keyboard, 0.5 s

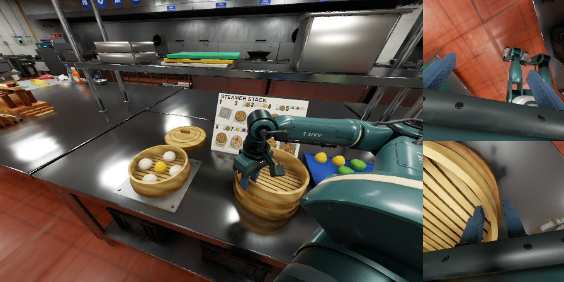R 118 372 310, 0 100 0, -83 0 -56, 30. L -523 75 -11, 0 100 0, 85 0 53, 110. Base. Head -32 34. Camera 1284, 0 56 83, 100 0 0

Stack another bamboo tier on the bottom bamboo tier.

R> f8 x30
